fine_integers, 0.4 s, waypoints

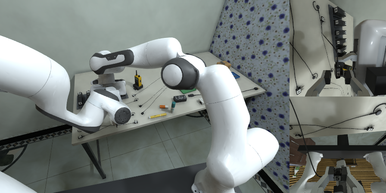R 524 80 170, -59 0 -81, 0 -100 0, 13. L 493 77 183, 80 26 -54, 56 0 83, 26. Camera -82 -15 760, 72 -13 -68, -18 -98 0
52378,8033,17028,29862,41,-9720,1338,49303,7748,18345,15705,18071,11154,2625

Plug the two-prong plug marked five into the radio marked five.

52381,8043,17022,29864,47,-9720,25,49419,7832,17666,15688,18070,11077,25
